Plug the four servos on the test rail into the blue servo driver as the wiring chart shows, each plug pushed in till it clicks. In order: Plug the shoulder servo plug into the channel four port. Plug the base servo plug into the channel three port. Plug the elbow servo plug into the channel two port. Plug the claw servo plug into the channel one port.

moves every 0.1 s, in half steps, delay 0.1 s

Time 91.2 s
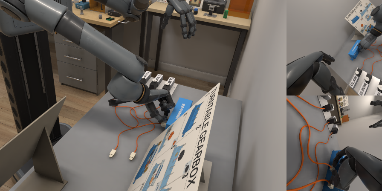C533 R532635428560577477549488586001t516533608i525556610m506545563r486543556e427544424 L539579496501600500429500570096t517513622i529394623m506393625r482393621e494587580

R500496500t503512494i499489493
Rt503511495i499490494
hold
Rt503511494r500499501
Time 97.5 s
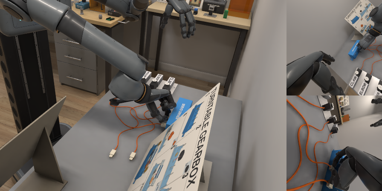C533 R534635427559577476549490587001t517533608i525556610m506545563r486543556e428544427 L538579497501600500429501570096t517513622i529394623m506393625r482393621e494587580

R512502489501500499500
R510500488504502496500
R512500486506502495500
hold
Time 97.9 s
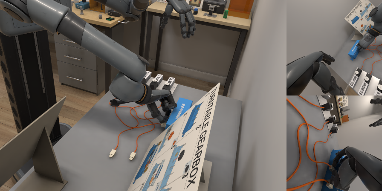C533 R534635427560577479549486586001t516533608i525556610m506545563r486543556e428546426 L538579497501600500429501570096t517513622i529394623m506393625r482393621e494587580

R515500486497502500500
R516500488496502501500
hold
hold
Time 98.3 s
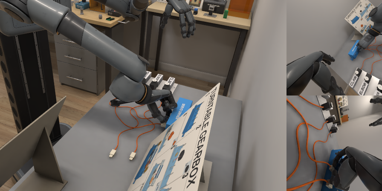C533 R535634427559577477549487586001t516533608i525556609m506545563r486543556e429546427 L539579497501600500429501570096t517513622i529394623m506393625r482393621e494587580

R512502489
hold
hold
hold
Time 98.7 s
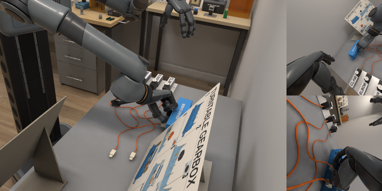C533 R535634427560577478549487586001t516533608i525556609m506545563r486543556e429546427 L538579497501600500429501570096t517513622i529394623m506393625r482393621e494587580

R507502493
R504500496
R501500499
R500500500
hold
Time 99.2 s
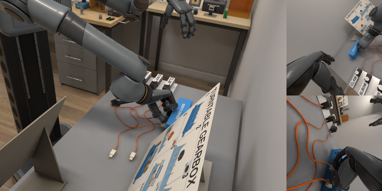C533 R535634427560577477549488586001t516533608i525555610m506545563r486543556e428545426 L539579496501600500429500570096t517513622i529394623m506393625r482393621e494587580

R500500500
Rt505520489i499482487
Rt504516492i499485490
Rt503512494i499489493
R501500501t501504498i500496498
R501498501t500499500i500501500
Rt500499500
Rt500498500i500503500
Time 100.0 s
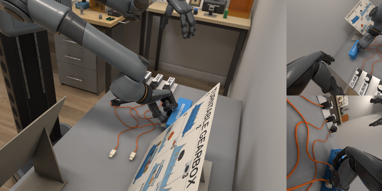C533 R535634427560577477549488586002t516532608i525556610m506545563r486543556e428545426 L539579496501600500429500570096t517513622i529394623m506393625r482393621e494587580

Rt500497500i500503500
Rt500495500i501506500m500500502r500499502
Rt500497500m500501505r500499505
Rt501501500i500502500m500500507r500498506
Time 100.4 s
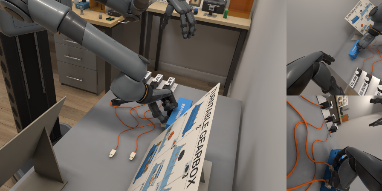C533 R535634427560577477549488586008t516528608i525561610m506545565r487542558e428545426 L539579496501600500429500570096t517513622i529394623m506393625r482393621e494587580

R497486503t501498500i501505500m500497508r500499506
R493466504m500498509r500499505
R482450498500508500500m500500506
R469446488500518500500m500501501r500500502
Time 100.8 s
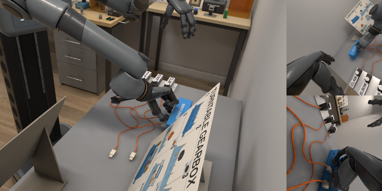C533 R534629427559577476550488586011t517527608i526566610m506543575r487540565e426538424 L539579496501600500429500570096t517513622i529394623m506393625r482393621e494587580

R461460479500528500500
R460482472500534500500
R464500468500536500500
R466504466500538500500
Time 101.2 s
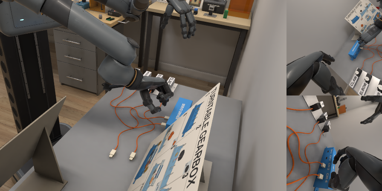C533 R525623421552577462570488570012t517526608i526567610m506544575r487540566e417530415 L539579496501600500429500570096t517513622i529394623m506393625r482393621e494587580

R466504466500538500500
R464504468501538499500
R463502466500536497500
R464502465499538499500
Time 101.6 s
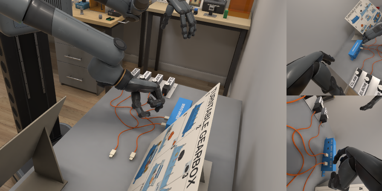C533 R516623413540576449587487548012t517526608i526567610m506544575r487540566e408537405 L539579496501600500429500570096t517513622i529394623m506393625r482393621e494587580

R467502465500538500500
R467504468500538500500
R466504466499538499500
R466504466499538499500
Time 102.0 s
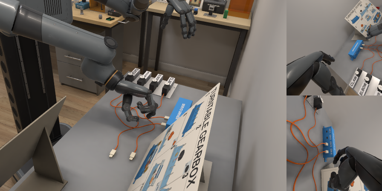C533 R509624406526576441596486524012t517526608i526567610m506544575r487540566e403541402 L539579496501600500429500570096t517513622i529394623m506393625r482393621e494587580

R467502465500538500500
R466504466500538500500
R467504465499538499500
R467504465499538499500
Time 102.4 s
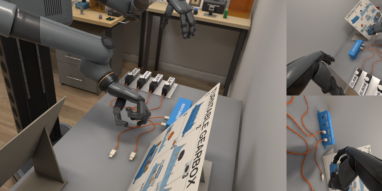C533 R500625397506576435599485492012t517526608i526567610m506544575r487540566e402543402 L539579496501600500429500570096t517513622i529394623m506393625r482393621e494587580

R467506465500538500500
R467510465500538500500
R470524468500536500500
R477542475500532500500
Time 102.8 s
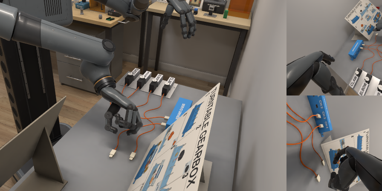C533 R493628390489576436592485465012t517526608i526567610m506544575r487540566e404546402 L539579496501600500429500570096t517513622i529394623m506393625r482393621e494587580

R485546484500524500500
R492534491500516500500
R494518497500508500500
R497506500
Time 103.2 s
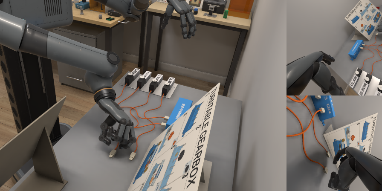C533 R490635388480577439587485453012t517526608i526567610m506544575r487540566e407551404 L539579496501600500429500570096t517513622i529394623m506393625r482393621e494587580

R499500499
hold
hold
hold
R500502500500502500500
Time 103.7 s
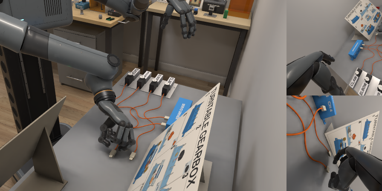C533 R490635387480576439587485453012t517526608i526567610m506544575r487540566e407551404 L539579496501600500429500570096t517513622i529394623m506393625r482393621e494587580

R500506500500504500500
R500510500500504500500
R501512501500504497500
R501512501
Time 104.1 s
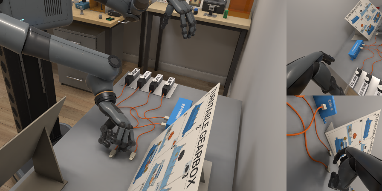C533 R490637387479577439585484450012t517526608i526567610m506544575r487540566e408553405 L539579496501600500429500570096t517513622i529394623m506393625r482393621e494587580

R500510500500502500500
R500508500
R499508501
R499508501e507492504
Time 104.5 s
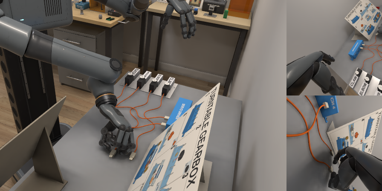C533 R490639388478576439585484450012t517526608i526567610m506544575r487540566e409554406 L539579496501600500429500570096t517513622i529394623m506393625r482393621e494587580

R500508500e512488507
R500506500e507492504
R500506500
R500504500
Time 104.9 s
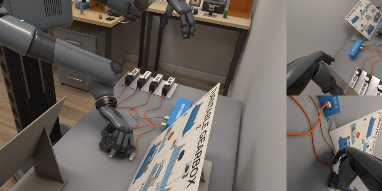C533 R490641388478576439585484450012t517526608i526567610m506544575r487540566e410553407 L539579496501600500429500570096t517513622i529394623m506393625r482393621e494587580

R500500500
Ri500499499
hold
Rt501500500
hold
Rt501501499
hold
Rt500505500i499496500
hold
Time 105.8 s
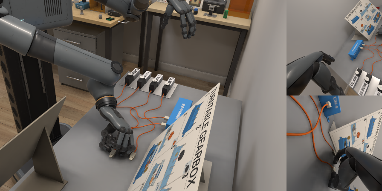C533 R490641388478577439585484450011t518527607i526566609m506544575r487540566e410553407 L539579496501600500429500570096t517513622i529394623m506393625r482393621e494587580

Ri500496500
Rt500502500i500495500
hold
Rt500502500i500495500
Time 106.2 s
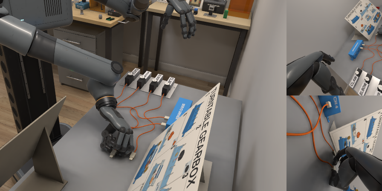C533 R490641388478577439585484450003t517532608i525560609m506544575r487540566e410553407 L539579496501600500429500570096t517513622i529394623m506393625r482393621e494587580

Rt500503500i500495500
Rt501502498i500497498
Rt501509495i499492494m500500497r500500498
R499500499t503515491i499486490r500500497
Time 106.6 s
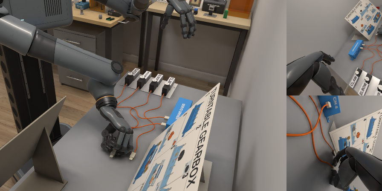C533 R490641388478577439585484450001t517532607i525557609m506544575r487540566e410553407 L539579496501600500429500570096t517513622i529394623m506393625r482393621e494587580

Rt501511495i499490494m500500497r500500497
Rt501507497i499493496m500500497r500500497
Rm500500497r500500497
R500500500m500500497r500500497
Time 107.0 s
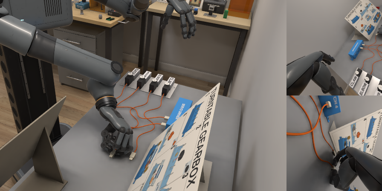C533 R490641388478577439585484450001t517533607i525557608m506544570r487540562e410553407 L539579496501600500429500570096t517513622i529394623m506393625r482393621e494587580

Rt501509497i499491495m500500497r500500497
hold
Rt502509497m500500497r500501497
hold
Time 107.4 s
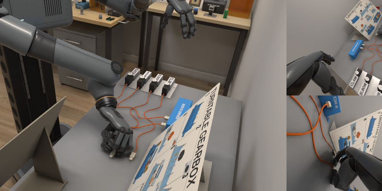C533 R490641387478576439585484450001t517533607i525557609m506544567r487541558e410553407 L539579496501600500429500570096t517513622i529394623m506393625r482393621e494587580

R503486506500496500500
R507466516500490500500m500501498r500501499
R512450524500482500500
R519444535501474501500
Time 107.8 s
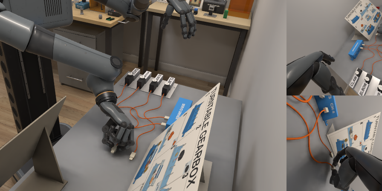C533 R492633391485577438590484459001t517533607i525557609m506545564r486542557e409548406 L539579496501600500429500570096t517513622i529394623m506393625r482393621e494587580

R523456542500470503500
R525474548500466503500
R530488549501462501500i499490494r500501500
R530494549501462501500i499490495
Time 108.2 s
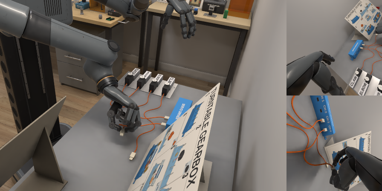C533 R498628400498577436597486481001t517533607i525557609m506545564r486543556e408542405 L539579496501600500429500570096t517513622i529394623m506393625r482393621e494587580

R528494550499462501500t502510496i499489494
R528494550500462500500t501509497i499491495
R528496550501462501500
R528496548501462501500t502510495i499489493
